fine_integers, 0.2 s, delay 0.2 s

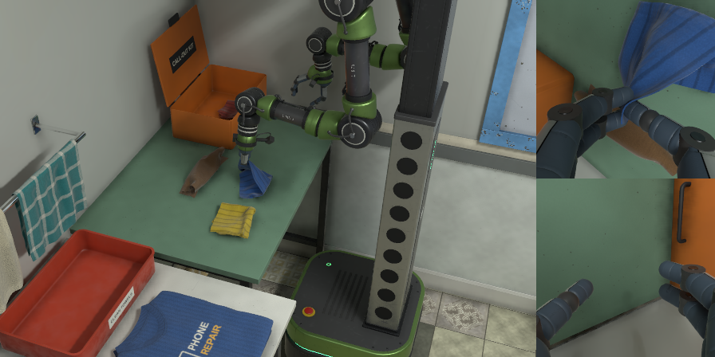R 317 -243 138, 48 0 -88, 88 0 48, 60, tips 0 -39 145, 12 38 147, -12 38 147. L 392 152 123, 23 -43 -87, -24 85 -48, 0, tips 0 6 143, 12 -2 146, -12 -4 143. Base. Camera -290 1824 1401, 27 -75 -60, -94 -34 1
31710,-24318,13830,19412,19481,4924,5995,0,-3885,14543,1151,3817,14669,-1151,3823,14671,39236,15151,12268,-4315,28506,-7045,0,0,588,14251,1152,-179,14563,-1152,-431,14314,0,0,0

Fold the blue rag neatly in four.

30309,-25444,13238,19428,19507,4854,5949,0,-3857,14541,1152,3780,14666,-1151,3786,14668,39260,12414,16413,-6085,26865,-8393,0,0,-837,13485,1151,1307,13776,-1152,285,14021,-4,2,0
